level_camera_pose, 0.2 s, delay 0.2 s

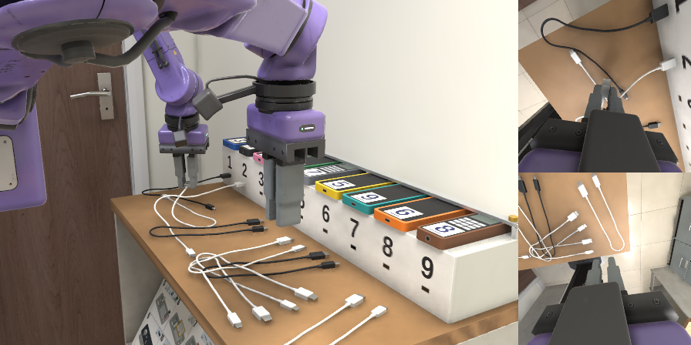R 27 214 584, 0 100 0, 46 0 -89, 14. L -154 329 1089, 2 99 16, 99 0 -11, 15. Base. Camera 387, 0 27 96, 100 0 0
R507554396500600500546500411014 L462582522502599516599500489015 B500500500

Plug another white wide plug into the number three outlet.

L478582517511599513578500437000
